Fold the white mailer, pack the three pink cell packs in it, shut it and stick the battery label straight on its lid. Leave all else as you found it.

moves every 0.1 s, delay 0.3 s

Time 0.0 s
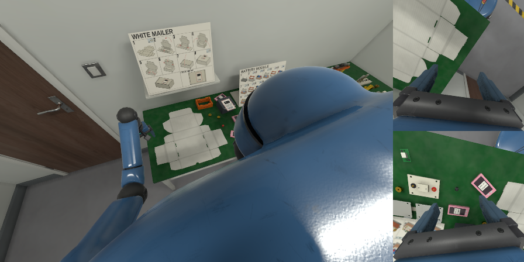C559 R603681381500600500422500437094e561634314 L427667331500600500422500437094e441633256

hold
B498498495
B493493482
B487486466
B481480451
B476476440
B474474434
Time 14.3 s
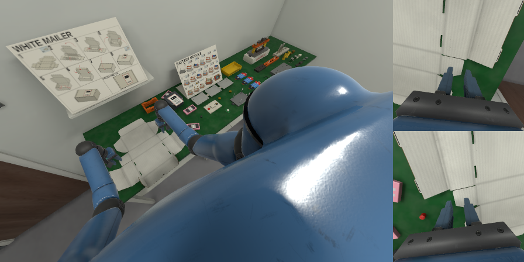C559 R445698366492599492423489437028e503635309 L378698311509599507423511437028e422636242

hold
R501500499
hold
R500501500 L500501499
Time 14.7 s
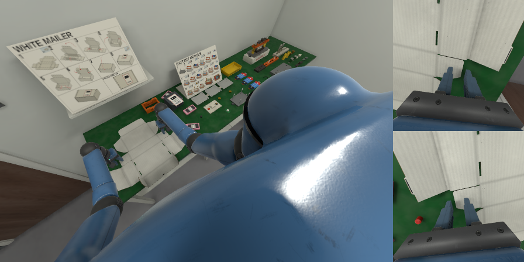C559 R445703367492599493423489437028e501634311 L377703311508599507423511437028e420634244

R500509500 L500509500
R499517501 L500517501
R499516500 L501515501
R499510500 L501509501
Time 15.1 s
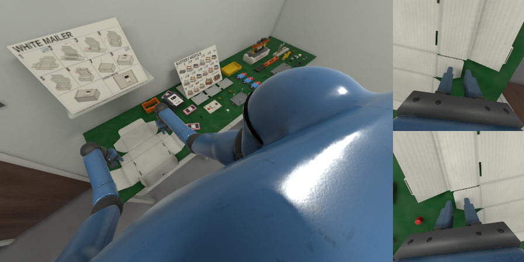C559 R445704367492599493423489437028e502634311 L377704311508599507423511437028e420634244

R498505498 L502504502
R496503496 L504502504500500500500
R495503495500499500500 L505502505
R495502496 L504501505
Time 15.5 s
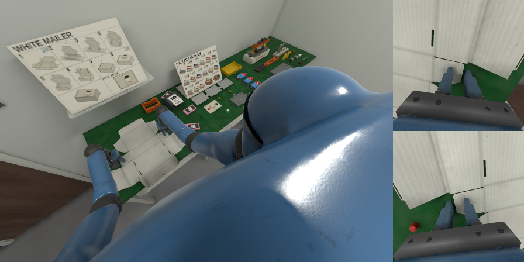C559 R444709367492599494423490437028e500633312 L377709312508599507423510437029e420634246

R495496496 L504495504
R496489496 L503488503
R494481494499500502500 L506480505
R490475491498500503500 L510475507502500498500
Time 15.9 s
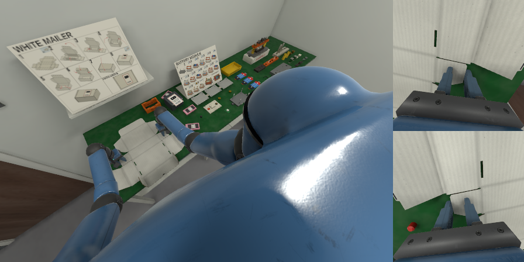C559 R443708366493600494423491437030e500633311 L379708313507600506423510437030e420633246

R485474487496500505500 L515474511504500495500
R481478484495500506500 L519478515505500494500
R478485481495499506500 L523485518504501494500
R475491479495499505500 L525491520504501494500
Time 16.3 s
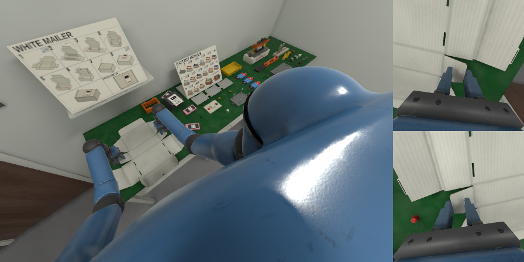C559 R441700364491599494423489437031e500634310 L380700315508599507423511437031e421634246

R473499477495500505500 L526498521504500494500
R474506478494500506500 L526506521505500494500
R476514479494500506500 L525513520505500493500
R479520482494500506500 L521519517504500493500
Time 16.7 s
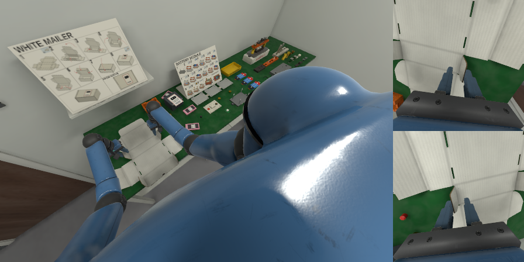C559 R431691358484598488424481438028e498634309 L389691323515598513424520438029e422634248

R484526486495500506500 L517525513504500494500
R485521489496500506500 L513521512505500495500
R491519491495500506500 L509519507505500495500
R495516494496500506500 L506517504505500495500
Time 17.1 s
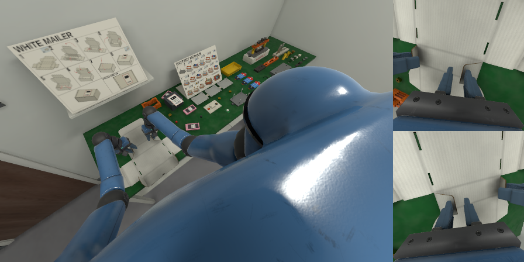C559 R422697349476595481426469440028e496633307 L400696330524595519426531440028e425633250

R498511498 L503511501503500497500
R500501500 L500501500
R504483504501500498500 L496483496498500502500
R509465508504500495500 L490464492495500505500
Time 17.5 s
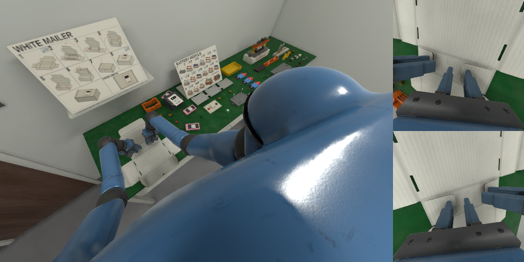C559 R418705346469592475429460442028e494632309 L403705333531592526429540442028e424632251

R515457512506500493500 L485457488494500507500
R518461512506500492500 L484461485494500507500
R512476509 L489476490496500505500
R504492504501500498500 L495491497
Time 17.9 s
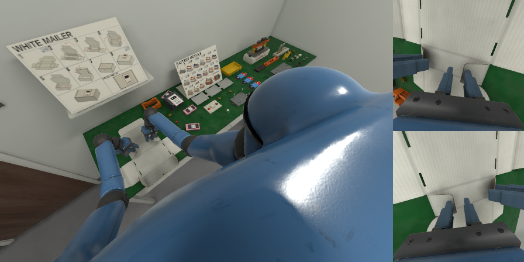C559 R421695348473594479427466440028e497633307 L400695330526594522427534441028e425633249

L499499500
hold
hold
hold
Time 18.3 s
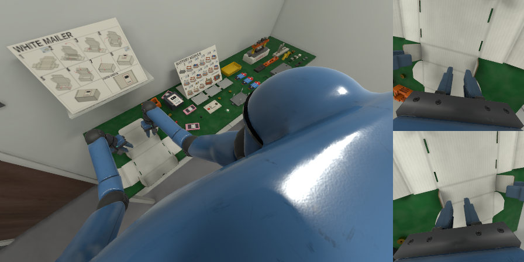C559 R425687351478596483426473439028e497634307 L396686327521596518425527439028e425634249

hold
R509500486506489500540 L506500492500511502540
R518501473512479499540 L512501485500522504540
R521501468514475498540 L515502481501526505540
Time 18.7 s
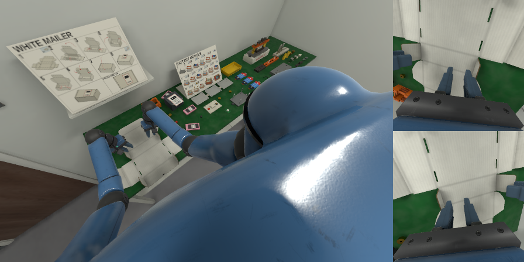C559 R425687351479596483425473439028e497634307 L396686327521596517425527439028e425634249

R521500468515474498540 L515501480501526505540
R521501468515475499540 L514501480500525505540
R520502468514475499531 L513502482500525505534
R519502469513475498500 L512504484500526505500
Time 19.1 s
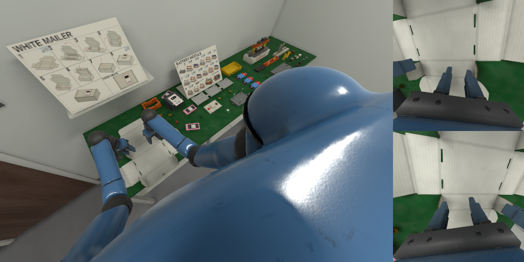C559 R432687340484599494447486416056e503640297 L401687321520597512409523466039e428636245

R518501470514475498500 L511506484500526505500
R518501470514475498500 L510508485501525505500
R519501469514475498500 L509510486501525505500
R517503470514476499500 L508512487500526505500
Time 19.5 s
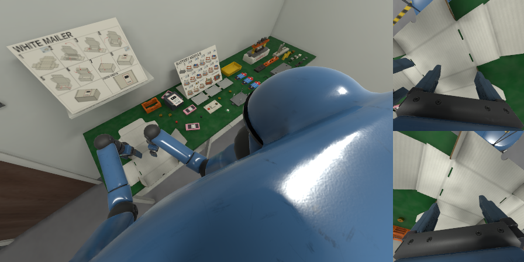C559 R441688326485598510483507402094e516647284 L407688313515599505401515504080e433640240

R515507471514476499500 L507514489500526505500
R511513473514475498500 L505517490500525505500
R508518476513475498500 L503519491500525505500
R506520479512478499500 L502519492501525505500
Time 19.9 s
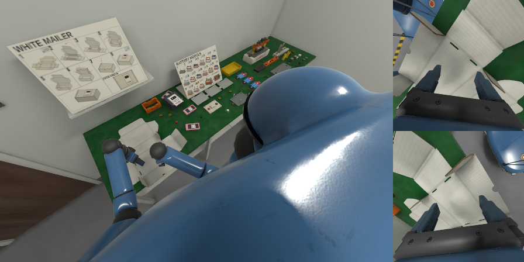C559 R448689313481595525520529407094e532649274 L410693307509600501409508541080e437643235

R504519483510482499500 L502518492501523504500
R502512491506489500500 L502510495500514503500
R500504497 L501503499
L500500501
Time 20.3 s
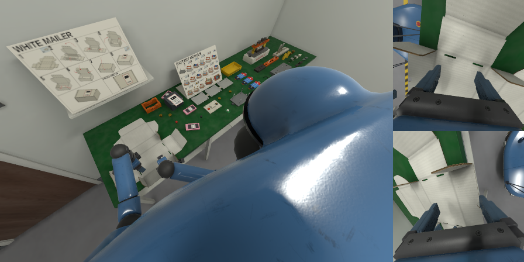C559 R452696303472589535551545427094e546648271 L412701303502600500431501572080e440645230

hold
R499502501 L500501500
R497513504499501499500 L499508500
R495524507 L499516500
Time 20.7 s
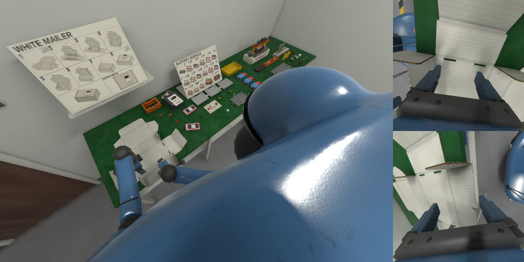C559 R452698301470588537556548432094e549648271 L412703303500600500437500578080e441646228

R494521507 L499518500500500499500
R494512506 L500516500
R495503506 L500509500
R496498506
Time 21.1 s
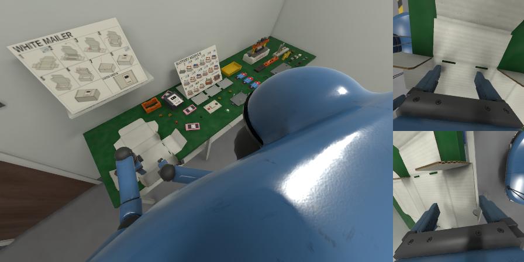C559 R450705304471589536556546431094e547648271 L412708303500600500437500578080e441645229

R496490505
R497483504 L501510499
R494478506
R492476509
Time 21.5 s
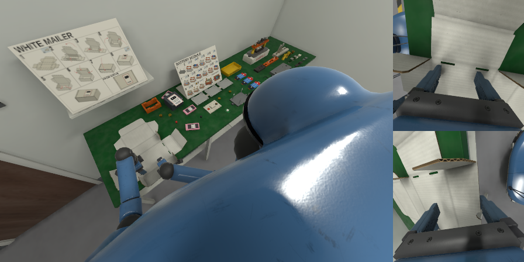C559 R448705306471589536556546431094e544649272 L411709304500600500437500578079e440645230

R489475513 L501510499500500500500
R486478516
R485482517
R485487518
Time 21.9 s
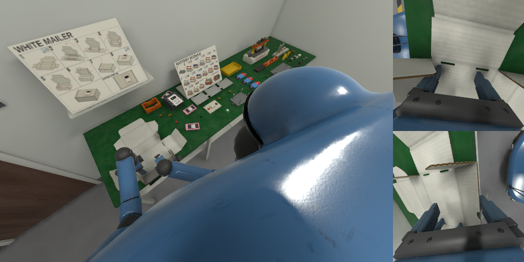C559 R447697308471589536556546431094e542649272 L411709304500600500437500577079e440645230

R486493517
R487498515
R491500510
hold
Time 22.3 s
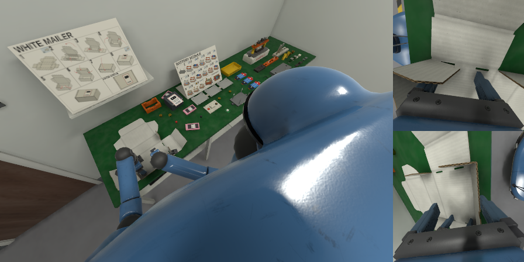C559 R442690314471589536556546431094e535649273 L411709304500600500437500577079e440645230

hold
R498501503
R497503503500500500500
R496511505496500497500
R494519507492500493500
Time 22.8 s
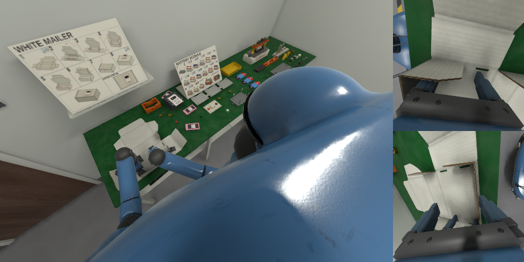C559 R439690317471589536556546431094e532649274 L411709304500600500437500577079e440645230

R494524507489500491500
R496524506487500489500
R497524505487500489500
R496524505487500490500
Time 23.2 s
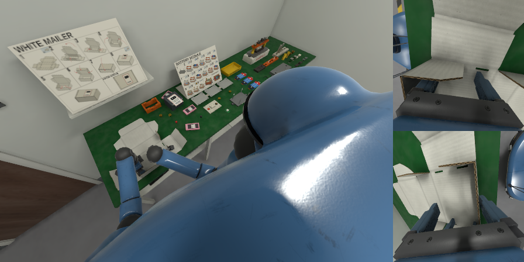C559 R438695318478594527559535427094e527649276 L411709304500600500437500577079e440645230

R497522504489500491500
R497521503490500492500
R498517503492500494500
R499513503495500496500 L500506500
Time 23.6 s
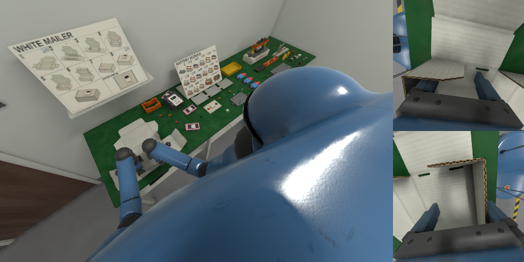C559 R438705319494600507563510423094e515647282 L411709304500600500437500577079e440645230

R499510502497500497500 L497487503
L492465507
L483455515
L476460520
